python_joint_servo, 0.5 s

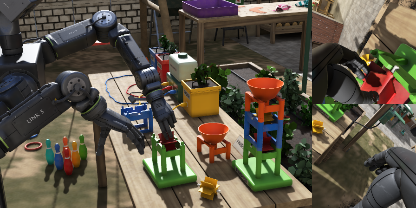R joints -66 65 94 135 89 -81 20, 327 -417 304, 0 0 -100, 100 0 0, 81, tips 13 -10 103, 18 89 104, 3 90 105, -11 90 102, -24 88 86. L joints 110 21 -127 100 98 -18 -21, 519 -26 156, 32 1 -95, -1 100 1, 29, tips 13 -18 105, 19 -61 105, 5 -60 105, -9 -34 54, -18 -32 49. Torso joints 691. Base. Camera 253 -1428 795, 15 92 -35, 98 -18 -4
right.servo_j([-1.151, 1.139, 1.647, 2.352, 1.548, -1.413, 0.355])
right.gripper.move(0.081)
right.move_thumb(0.013, -0.010, 0.103)
right.move_index(0.018, 0.089, 0.104)
right.move_middle(0.003, 0.090, 0.105)
right.move_ring(-0.011, 0.090, 0.102)
right.move_little(-0.024, 0.088, 0.086)
left.servo_j([1.914, 0.361, -2.217, 1.749, 1.714, -0.317, -0.359])
left.gripper.move(0.029)
left.move_thumb(0.013, -0.018, 0.105)
left.move_index(0.019, -0.061, 0.105)
left.move_middle(0.005, -0.060, 0.105)
left.move_ring(-0.009, -0.034, 0.054)
left.move_little(-0.018, -0.032, 0.049)
torso.move(0.691)
base.move(0.000, 0.000, 0.000)

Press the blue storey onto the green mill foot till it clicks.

right.servo_j([-1.151, 1.138, 1.646, 2.352, 1.547, -1.412, 0.354])
left.servo_j([1.967, 0.751, -2.090, 1.908, 1.944, -0.575, -0.658])
left.gripper.move(0.028)
left.move_index(0.019, -0.060, 0.105)
left.move_ring(-0.009, -0.033, 0.056)
left.move_little(-0.018, -0.033, 0.050)
